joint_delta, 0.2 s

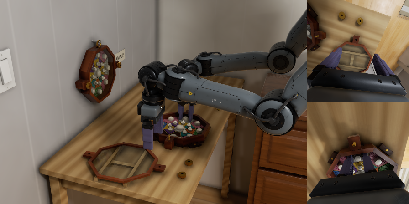R joints 22 7 2 61 -38 -81 -53, 533 -271 29, 0 0 -100, -100 7 0, 30. L joints 24 -6 -13 74 0 -99 15, 556 109 138, 0 0 -100, 0 100 0, 94. Torso joints 632. Base. Camera 258 1069 719, 27 -87 -42, -96 -30 0

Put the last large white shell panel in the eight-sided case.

R499498504506496494500506 B500500500
